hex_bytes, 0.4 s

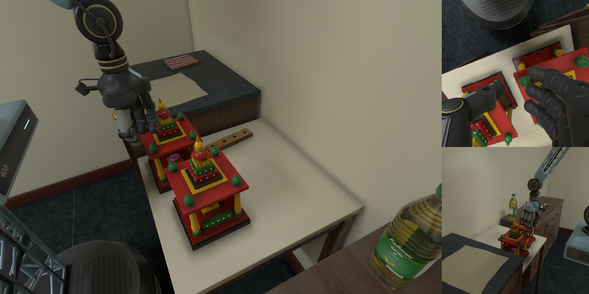R -245 361 519, 0 100 1, -1 -1 100, 31, tips 0 -28 176, 30 26 178, 0 26 178, -30 26 178. Base. Camera 1364, -4 63 77, 100 7 0

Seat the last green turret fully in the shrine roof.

8447E6683800800800CAE800800800800800800800800800800800800800800800
